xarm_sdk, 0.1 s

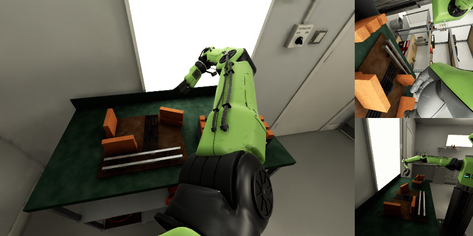R 379 -598 224, 69 21 -69, -27 96 2, 38, tips 15 20 124, 21 73 125, 4 74 125, -12 74 121. Base. Head -60 45. Camera 90 -71 623, 35 -62 -70, -87 -49 0
arm.set_servo_cartesian([378.6, -597.8, 224.4, 178.1, 46.0, -165.5])
arm.set_gripper_position(335)
arm.move_thumb(15.2, 20.4, 124.4)
arm.move_index(21.0, 72.9, 125.1)
arm.move_middle(3.9, 73.6, 125.1)
arm.move_ring(-12.2, 73.9, 121.3)
base.move(0.0, 0.0, 0.0)
head.move(-60.4, 44.7)

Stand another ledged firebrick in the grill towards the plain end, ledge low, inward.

arm.set_servo_cartesian([385.9, -592.4, 214.5, 179.0, 37.4, -164.4])
arm.set_gripper_position(336)
arm.move_thumb(15.3, 20.2, 123.8)
arm.move_index(21.0, 73.0, 125.1)
arm.move_middle(3.3, 73.5, 125.1)
arm.move_ring(-12.2, 73.7, 121.3)
